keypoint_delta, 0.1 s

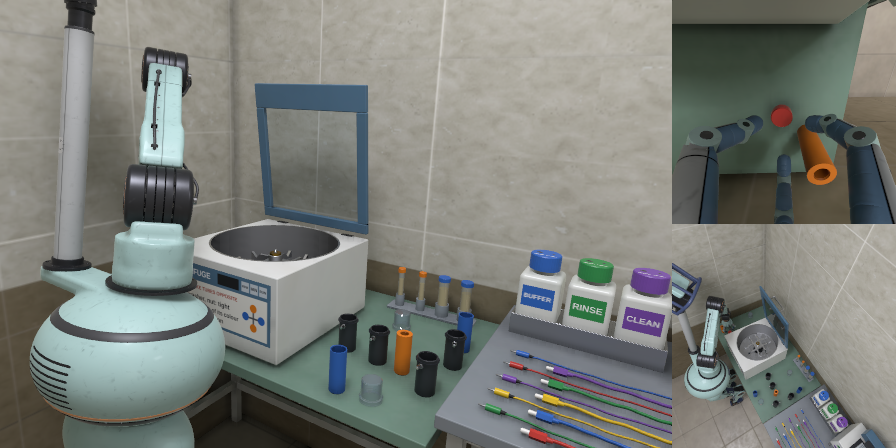R -495 498 1309, -1 100 -2, -89 -2 -45, 56, tips 0 -36 147, 31 18 146, -31 18 147. Base. Camera 1296, 1 24 97, 100 -4 0

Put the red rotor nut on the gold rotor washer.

R501517500497499504504501508t500500500i500500500
